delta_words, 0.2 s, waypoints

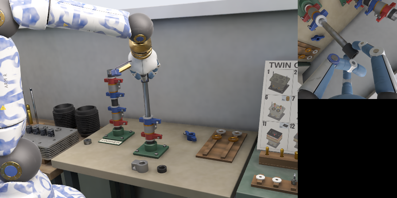R -32 217 980, -1 68 73, 2 -73 68, 32, tips 0 29 102, 19 9 149, -19 9 149. Base. Camera 1268, -2 28 96, 100 9 0

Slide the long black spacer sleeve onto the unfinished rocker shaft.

R down 21 near 1 close 15i495499498m505499498 B500500500
